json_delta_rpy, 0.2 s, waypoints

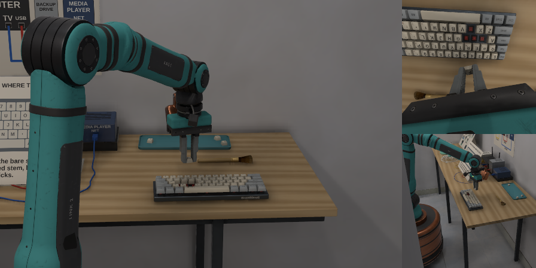R 651 184 840, 0 1 -100, -90 44 0, 17. Base. Camera -563 -982 1486, 69 64 -33, 68 -73 1

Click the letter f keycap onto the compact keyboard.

{"arm": {"position": {"x": -29.9, "y": -46.1, "z": -11.0}, "rotation": {"roll": 0.0, "pitch": 0.0, "yaw": -14.5}, "grip": 0.10}, "base": {"forward": 0.0, "left": 0.1, "turn_left": 0.0}}
